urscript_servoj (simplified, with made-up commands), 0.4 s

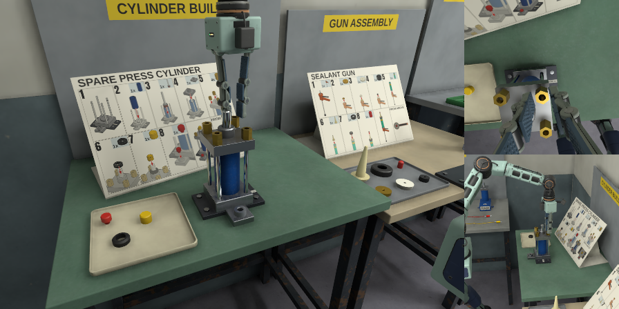R joints -60 52 -67 89 49 73 160, 539 178 213, -1 0 -100, 10 -100 0, 25. Torso joints 388. Base. Camera -9 458 400, 80 -40 -44, -45 -89 -1
servoj([-1.0470, 0.9074, -1.1700, 1.5446, 0.8579, 1.2813, 2.7982])
rq_move(208)
set_torso([0.388])
set_base([0.000, 0.000, 0.0000])

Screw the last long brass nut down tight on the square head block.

servoj([-1.0012, 0.8161, -1.0465, 1.5436, 0.7309, 1.2206, 2.1235])
